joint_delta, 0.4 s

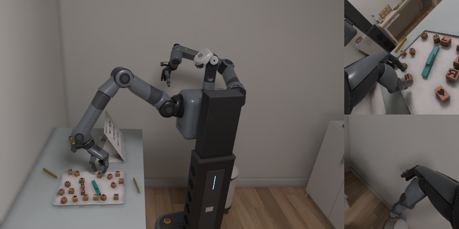R joints 103 38 -62 93 -107 95 -106, 498 85 331, 0 0 -100, 100 0 0, 96, tips 17 -13 122, 29 106 123, 6 107 125, -18 107 121. L joints -1 131 -102 97 -11 67 -26, -6 579 47, 0 0 -100, 39 92 0, 16, tips 17 -23 123, 26 -69 125, 6 -44 75, -13 -40 66. Torso joints 625. Base. Camera -1256 693 959, 85 -32 -42, -32 -94 8

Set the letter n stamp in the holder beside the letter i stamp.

L500474497491505482498494t500496500i500504500m500500500r500499499 B500500500
